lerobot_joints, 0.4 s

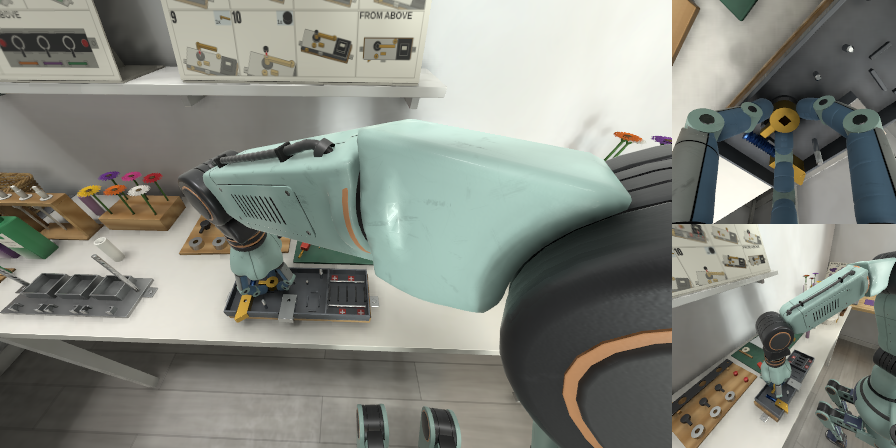R joints -53 12 92 -15 68 -138, 342 361 47, 4 -2 -100, -96 -27 -4, 24, tips 0 -20 147, 18 11 146, -17 10 146. Torso joints 22. Base. Head 3 45. Camera 104 214 468, 70 3 -71, 5 -100 0
{"j1.pos": -52.9, "j2.pos": 12.1, "j3.pos": 91.9, "j4.pos": -15.2, "j5.pos": 67.5, "j6.pos": -137.8, "grip.pos": 17, "thumb_x.pos": 0.0, "thumb_y.pos": -19.6, "thumb_z.pos": 146.6, "index_x.pos": 18.0, "index_y.pos": 10.7, "index_z.pos": 146.3, "middle_x.pos": -16.6, "middle_y.pos": 9.6, "middle_z.pos": 146.3, "t1.pos": 22.4, "forward.pos": 0.0, "left.pos": 0.0, "turn_left.pos": 0.0, "pan.pos": 2.6, "tilt.pos": 45.3}

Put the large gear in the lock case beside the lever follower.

{"j1.pos": -53.0, "j2.pos": 12.0, "j3.pos": 91.9, "j4.pos": -15.2, "j5.pos": 67.7, "j6.pos": -137.8, "grip.pos": 21, "thumb_x.pos": 0.0, "thumb_y.pos": -22.6, "thumb_z.pos": 146.5, "index_x.pos": 19.5, "index_y.pos": 11.7, "index_z.pos": 146.1, "middle_x.pos": -19.9, "middle_y.pos": 11.1, "middle_z.pos": 146.3, "t1.pos": 22.4, "forward.pos": 0.0, "left.pos": 0.1, "turn_left.pos": 0.0, "pan.pos": 2.6, "tilt.pos": 45.3}
